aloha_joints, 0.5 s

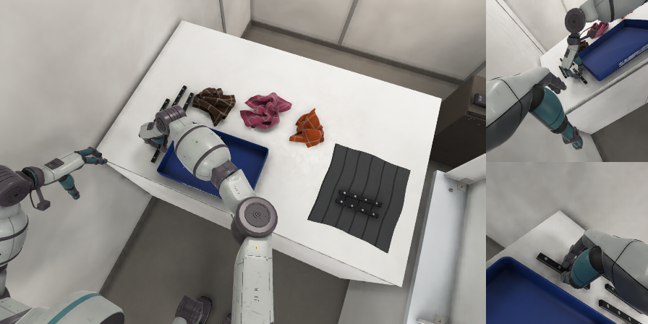R joints 103 -18 -85 51 93 -57 -37, 656 480 827, 0 0 -100, -16 99 0, 9, tips 22 41 154, 30 70 154, 5 70 155. L joints -5 49 62 136 72 -89 8, 407 545 987, 0 0 -100, -100 0 0, 119, tips 21 13 152, 30 -130 154, 6 -130 154. Torso joints 404. Base. Camera 404 -83 1847, 30 20 -93, 45 -89 -4
[-0.083, 0.853, 1.083, 2.371, 1.253, -1.559, 0.137, 1.00, 0.021, 0.013, 0.152, 0.030, -0.130, 0.154, 0.006, -0.130, 0.154, 1.796, -0.315, -1.487, 0.891, 1.615, -0.986, -0.649, 0.08, 0.022, 0.041, 0.154, 0.030, 0.070, 0.154, 0.005, 0.070, 0.155, 0.404, 0.000, 0.000, 0.000]

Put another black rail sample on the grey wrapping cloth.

[-0.083, 0.852, 1.082, 2.371, 1.252, -1.558, 0.136, 1.00, 0.021, 0.013, 0.152, 0.030, -0.130, 0.154, 0.006, -0.130, 0.154, 1.850, -0.306, -1.469, 0.929, 1.636, -1.014, -0.608, 0.00, 0.024, 0.067, 0.144, 0.030, 0.056, 0.149, 0.006, 0.061, 0.151, 0.405, 0.000, 0.000, 0.000]
